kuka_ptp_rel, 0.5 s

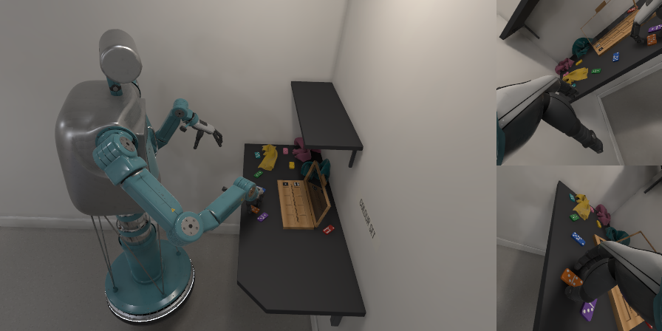R joints 44 37 -53 91 53 -53 -4, 524 -156 20, 0 0 -100, 72 69 0, 40, tips 15 20 124, 21 74 125, 4 74 125. L joints 11 2 -20 144 -9 -111 14, 379 157 148, 0 0 -100, -100 0 0, 96, tips 15 12 123, 21 -106 124, 4 -106 125. Torso joints 308. Base. Camera 252 -1039 961, 21 76 -61, 97 -24 3

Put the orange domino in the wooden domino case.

R: PTP_REL {A1 -0.40, A2 -0.38, A3 -0.22, A4 -1.07, A5 -0.09, A6 0.93, A7 -0.62}
R: GRIP(39.9)
L: PTP_REL {A1 0.04, A2 -0.01, A3 0.00, A4 -0.07, A5 0.01, A6 0.01, A7 0.00}
